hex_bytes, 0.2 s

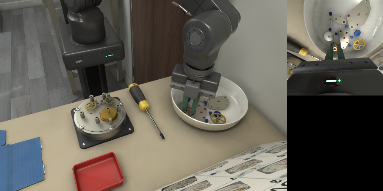R 129 446 423, 0 100 0, 93 0 -38, 12. Camera 485, 0 69 73, 100 -1 0

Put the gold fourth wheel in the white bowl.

7FE7FE73F800800800E2F
